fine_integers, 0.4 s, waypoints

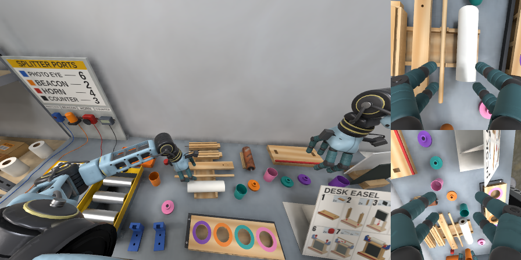R 541 -269 325, 0 0 -100, -99 -11 0, 56, tips 19 -36 131, 19 36 131, -19 36 131, -19 -36 131. L 432 174 142, 18 -37 -91, -91 -42 -1, 56, tips 19 36 131, 19 -36 131, -19 -36 131, -19 36 131. Base. Head 22 41. Camera 132 32 700, 70 27 -66, 37 -93 0
54096,-26925,32533,-23355,20935,-4,5618,1857,-3638,13124,1857,3600,13100,-1857,3603,13099,-1857,-3577,13096,43155,17408,14153,24139,-15489,5282,5582,1854,3622,13080,1857,-3580,13099,-1857,-3578,13101,-1857,3574,13103,0,0,0,3753,7232

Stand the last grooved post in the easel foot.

54083,-26918,32549,-23350,20934,-1,5657,1857,-3599,13048,1857,3678,13058,-1857,3680,13057,-1857,-3594,13045,43140,17423,14153,24146,-15495,5277,5602,1854,3645,13082,1857,-3619,13102,-1857,-3617,13103,-1857,3613,13105,1665,11400,-122,3753,7232
